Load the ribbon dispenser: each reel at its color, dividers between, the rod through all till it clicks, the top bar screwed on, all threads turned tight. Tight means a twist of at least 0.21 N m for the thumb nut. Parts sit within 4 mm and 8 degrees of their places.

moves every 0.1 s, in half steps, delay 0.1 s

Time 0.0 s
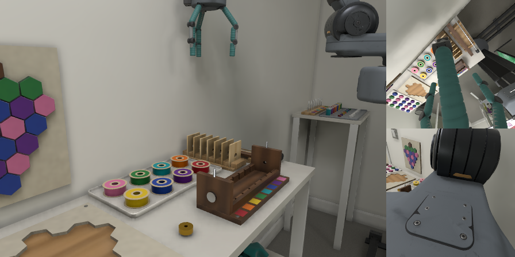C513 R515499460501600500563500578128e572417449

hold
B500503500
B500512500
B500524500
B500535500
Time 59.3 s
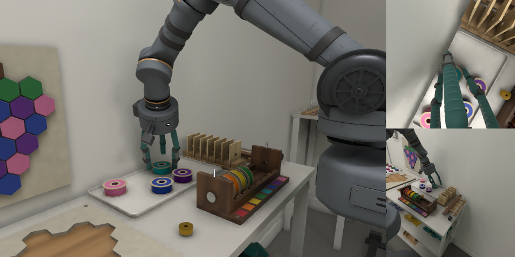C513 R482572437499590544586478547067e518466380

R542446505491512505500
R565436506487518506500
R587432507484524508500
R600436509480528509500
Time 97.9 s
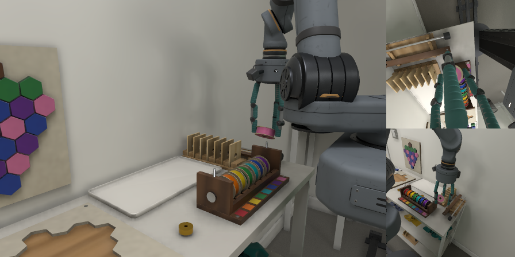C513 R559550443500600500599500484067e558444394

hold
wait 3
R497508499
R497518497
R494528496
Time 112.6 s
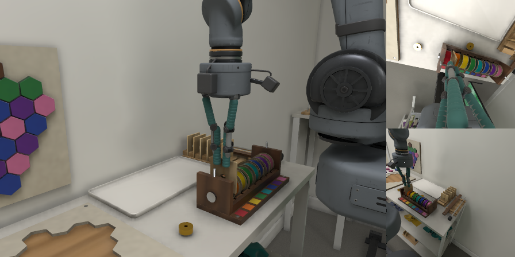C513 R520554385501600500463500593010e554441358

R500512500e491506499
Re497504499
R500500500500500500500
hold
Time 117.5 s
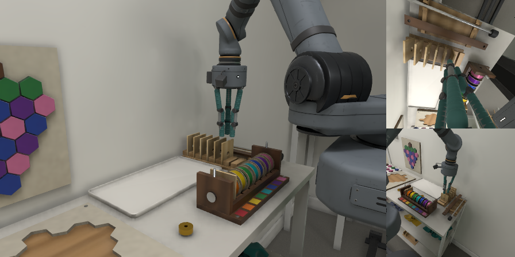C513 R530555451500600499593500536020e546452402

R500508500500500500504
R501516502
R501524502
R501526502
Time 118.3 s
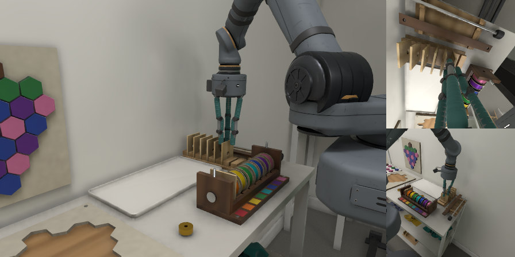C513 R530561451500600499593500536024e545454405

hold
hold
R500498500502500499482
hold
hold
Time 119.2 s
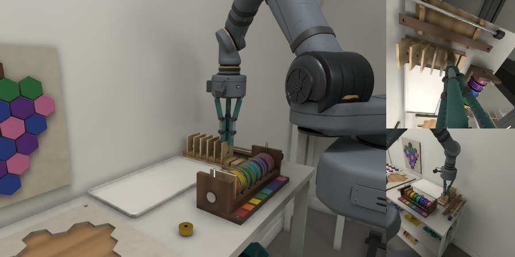C513 R530561451500600500593500536010e545454405

hold
hold
hold
R500492500
R499482498500498500500
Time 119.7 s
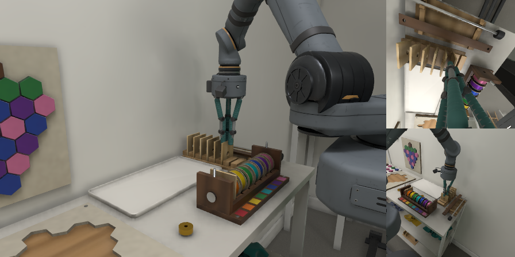C513 R530561451500600500593500536010e545454405

R499468490500492500500
R498452475500482500500
R496446455498468501500
R493448433497454499500
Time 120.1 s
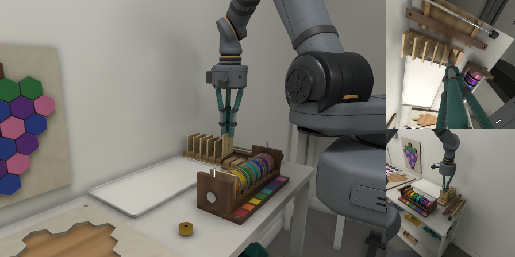C513 R530553448500600501589500546010e546451400

R492452418499442498500
R492454412499438498500
R493460410497436499500
R491468408497436499500
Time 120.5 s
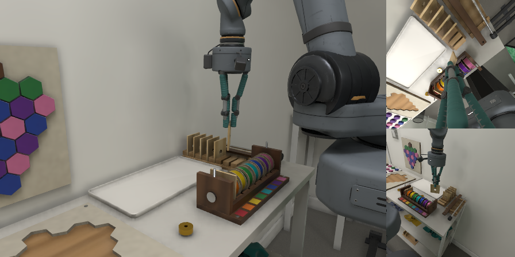C513 R528543432499600501566499575010e549444383

R490478406497436499500
R491488402497434499500
R491496402499436498500
R489502404499438498500
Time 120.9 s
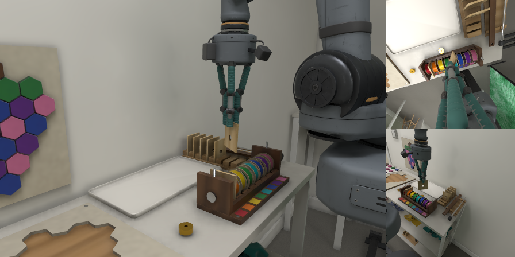C513 R526538409499600501516499599010e555441365

R491510416497440499500
R494522437497446499500
R496526463498458501500
R499524484498472501500
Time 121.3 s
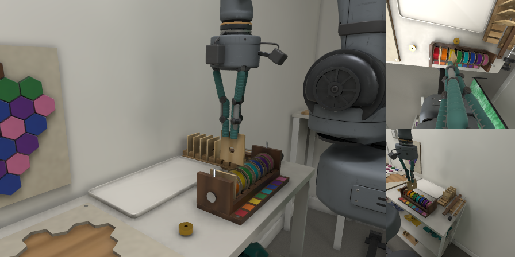C513 R525541393500600500473500596010e560440354

R501518496500486500500
R500508500500494500500
hold
hold
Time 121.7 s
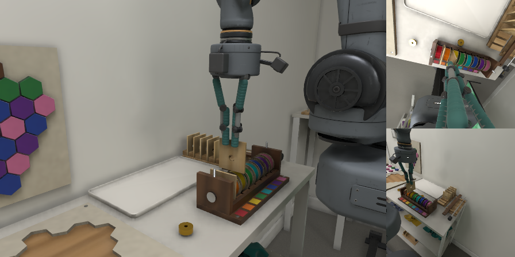C513 R525544391500600500463500593010e559440355

R500500500
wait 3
R498502501
R498506501
R498514501
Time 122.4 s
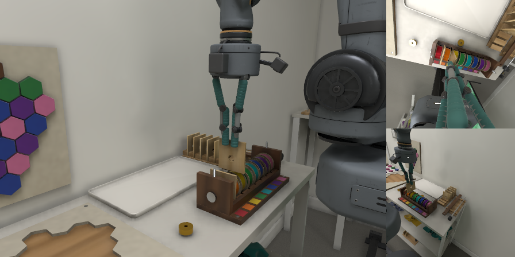C513 R525545391500600500463500593010e559440355

R498524501
R500536500
R500544500
R500538500
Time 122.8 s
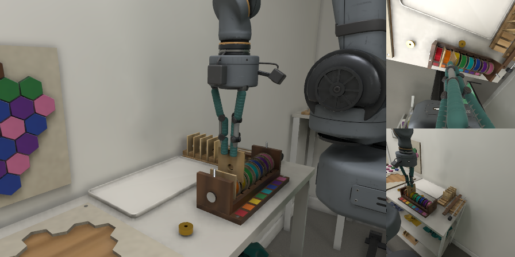C513 R524551391500600500463500593010e556441357

R500526500
R500516500
R500510500
hold
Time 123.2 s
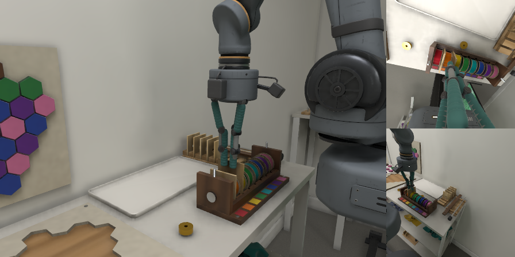C513 R524557392500600500463500593010e553441361

hold
hold
R500508500
R500516500e492508501
R500518500
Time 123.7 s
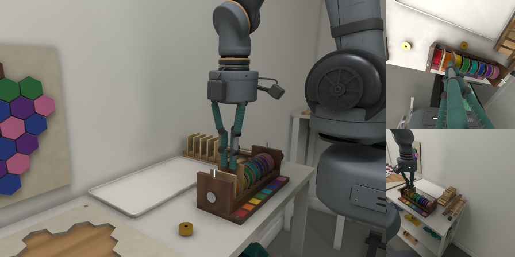C513 R524557392500600500463500593010e552441362

R501514497502502499500
R500510500
hold
hold
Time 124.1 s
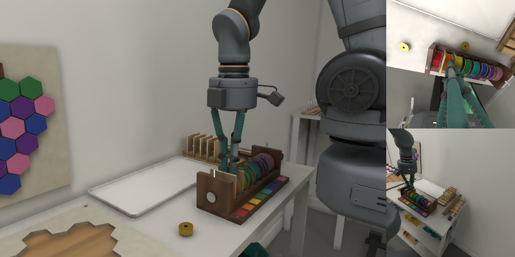C513 R524560391500600500464500593010e551443362

R500500500
hold
hold
hold
R500500500500500500514
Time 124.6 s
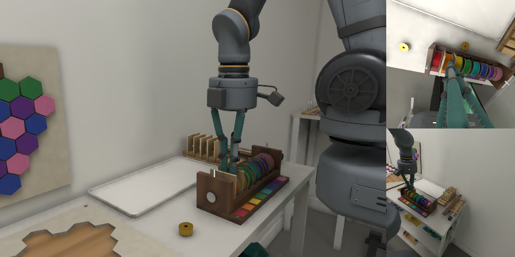C513 R524560391500600500464500593010e551443362

hold
hold
hold
hold
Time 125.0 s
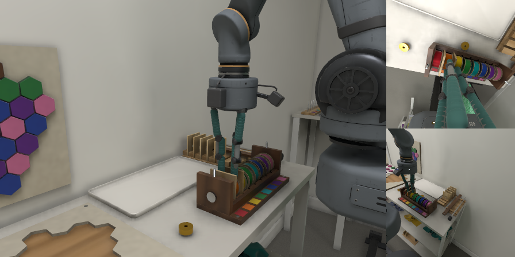C513 R524560391500600500464500593024e551443362

hold
R500496500
R500480500500504500500
R500462500500512500500
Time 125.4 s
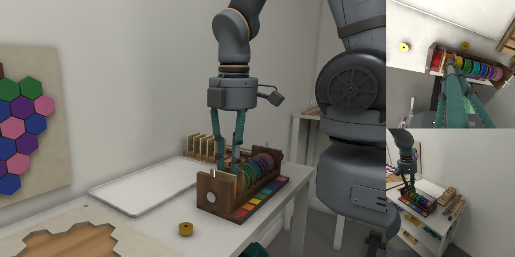C513 R524560391500600500464500593024e551443362

R499438504500528500500
R500418513500544500500
R500426538500556500500
R500446565498562501500
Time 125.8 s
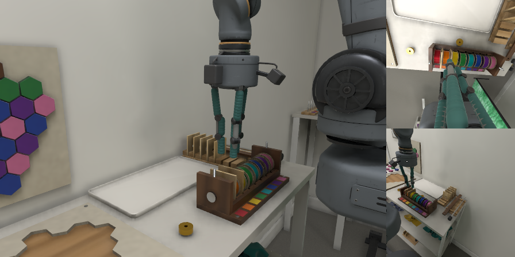C513 R524547393500600501484499599024e557441356

R500472595498566501500
R502494615499566498500
R502510621500566500500
R502520620501566502500
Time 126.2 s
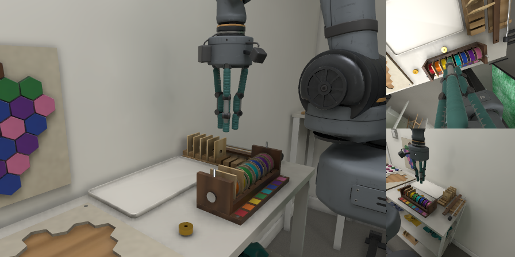C513 R524539408500600500526500597024e553441367

R503532617501564502500
R502544613502564499500
R500548609503562501500
R501546599503558501500
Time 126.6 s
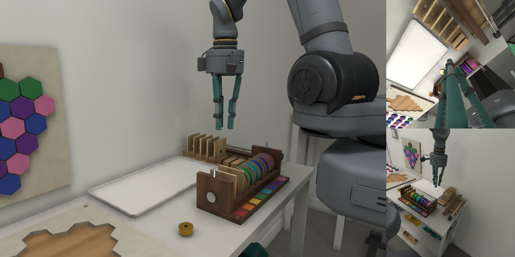C513 R525546437501600499573500568024e546447390

R500536578503546501500
R501526552503530501500
R499514528503516503500
R499504509
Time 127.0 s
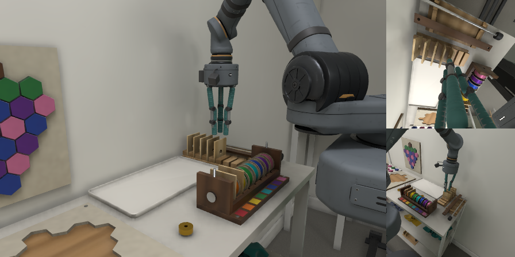C513 R525554454501600499592500539024e543454406

hold
R500500500502500499500
R500500500
Re499506496
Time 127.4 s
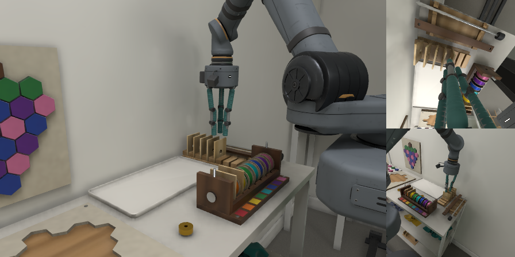C513 R525555455500600500593500536024e543454407

hold
hold
hold
R500508500
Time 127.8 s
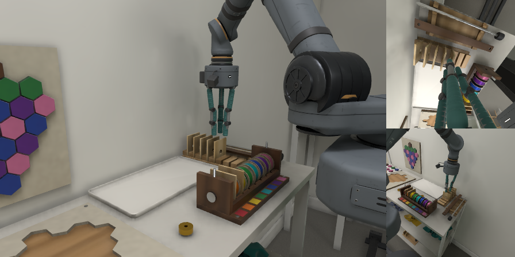C513 R525555455500600500593500536024e543455406

R500514500
R500522500
R499526498
R499524498
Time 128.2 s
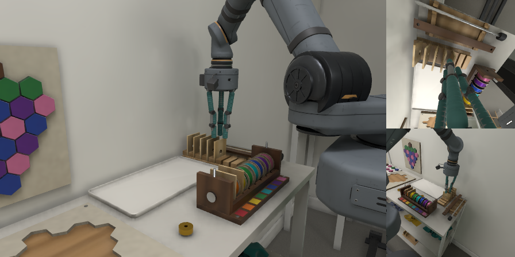C513 R525557455500600500593500536024e543456407

R502516499
hold
R500502500
hold
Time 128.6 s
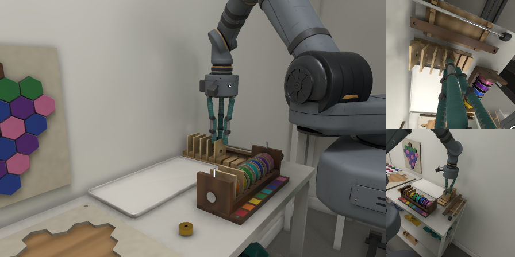C513 R525561455500600500593500536024e542457408

hold
R500500500500500500482
hold
hold
hold
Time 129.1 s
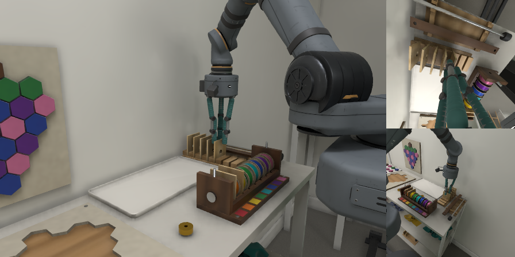C513 R525561455500600500593500536017e542457408

hold
hold
hold
hold
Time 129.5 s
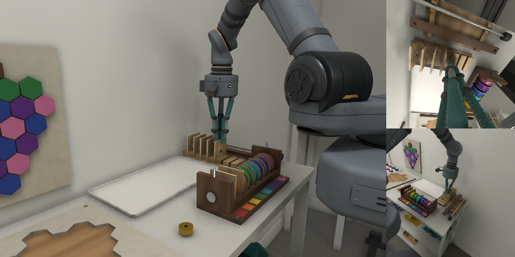C513 R525561455500600500593500536010e542457408

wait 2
R500496500
R500486500500498500500
R501474497500496500500
R501460485500488500500
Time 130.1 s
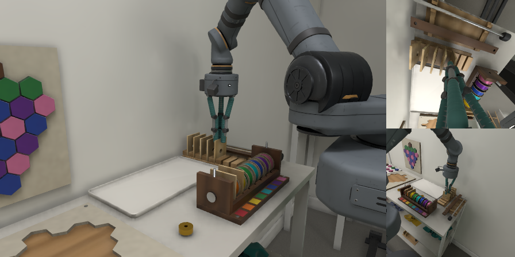C513 R525560455500600500593500537010e542456407

R502448468500476500500
R503446446499460498500
R506450429497448499500
R507454418497440499500
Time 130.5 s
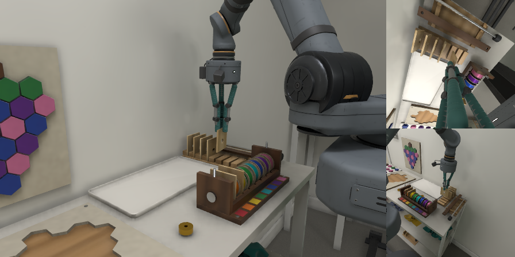C513 R525550448500600501585500553010e545450398

R507458413499438498500
R507464411499436498500
R506472410497436499500
R507482407497436497500
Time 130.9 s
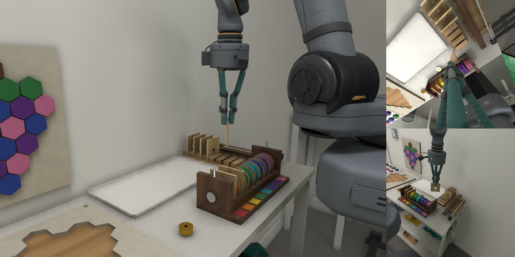C513 R527540430499600501551499586010e550443380

R508492405497434497500
R507500405497436499500
R506506410497438499500
R504516429499442498500
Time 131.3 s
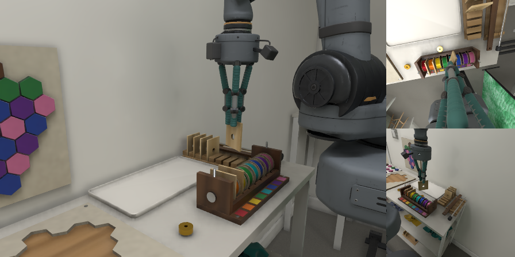C513 R529538409500600501504499600010e556440363

R503526451499450498500
R502526474497464499500
R501522491498478501500
R499512498
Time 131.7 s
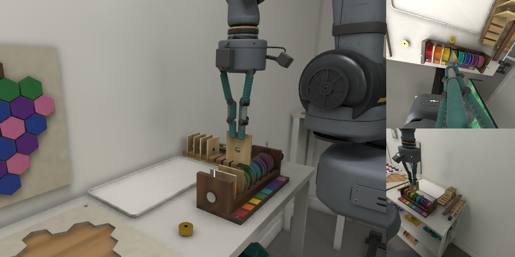C513 R529542398500600500467500595010e559440356

R500504500
hold
R500500500500500500500
hold
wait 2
